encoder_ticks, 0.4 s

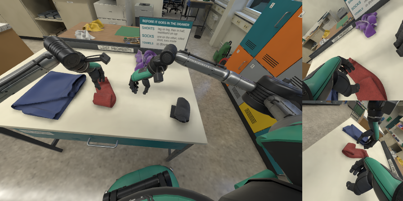R joints 73 52 -64 111 81 -62 -9, 498 -91 860, -1 0 -100, 47 88 -1, 28, tips 15 25 124, 21 68 126, 4 68 126, -13 69 122, -27 70 109. L joints 76 37 -64 101 48 -80 45, 583 86 875, -5 2 -100, -98 20 5, 44, tips 15 -18 124, 21 -76 125, 4 -77 125, -13 -76 122, -28 -79 109. Torso joints 188. Base. Head -17 41. Camera 163 -25 1226, 58 -22 -79, -29 -96 6
2877,2642,1316,3311,2968,1342,1942,28,15,25,124,21,68,126,4,68,126,-13,69,122,-27,70,109,2917,2466,1322,3198,2595,1141,2561,44,15,-18,124,21,-76,125,4,-77,125,-13,-76,122,-28,-79,109,188,0,0,2048,1852,2517

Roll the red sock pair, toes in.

2877,2642,1316,3311,2967,1341,1942,28,15,26,125,21,68,126,4,68,126,-12,68,122,-27,70,109,2824,2605,1337,3391,2490,1280,2604,44,15,-17,124,21,-76,125,4,-77,125,-13,-77,122,-28,-79,109,188,0,0,2048,1853,2517
